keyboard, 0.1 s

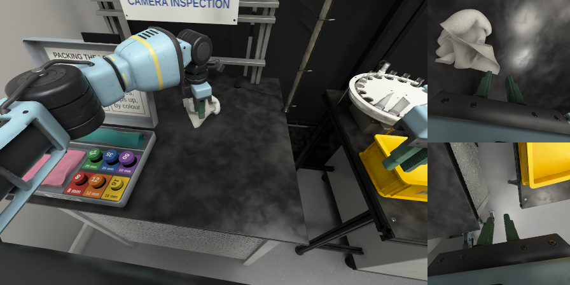R 366 294 192, 0 100 -1, 99 0 -14, 23. L -49 397 472, 0 100 -1, 41 -1 -91, 31. Base. Head 8 50. Camera 467, 0 77 64, 100 0 0

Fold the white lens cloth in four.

L> a1 f5 w1
